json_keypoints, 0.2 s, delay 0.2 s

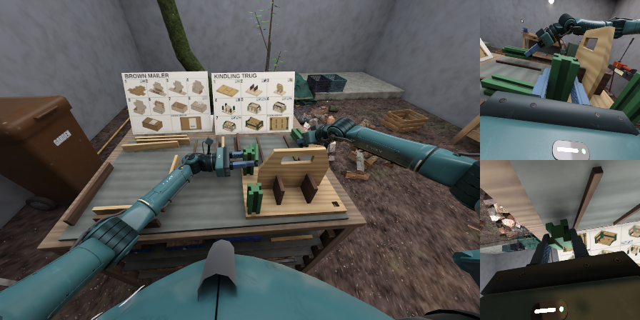R 660 -349 66, 70 9 -71, -12 99 0, 37. L 532 -84 99, -3 -100 6, -100 3 0, 38. Base. Head -6 43. Camera 112 -8 490, 73 -7 -68, -10 -100 0
{"right": {"points": [575.7, -359.6, 151.4, 663.1, -377.5, 66.2, 656.2, -320.5, 66.5]}, "left": {"points": [535.6, 35.3, 91.5, 502.8, -83.4, 98.9, 560.5, -85.3, 99.0]}, "base": [0.0, 0.0, 0.000], "head": [-0.097, 0.750]}

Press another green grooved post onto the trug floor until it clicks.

{"right": {"points": [575.7, -359.4, 168.9, 660.9, -358.6, 83.7, 658.4, -338.4, 83.9]}, "left": {"points": [535.6, 35.3, 94.6, 507.7, -83.6, 101.0, 555.6, -85.2, 101.2]}}
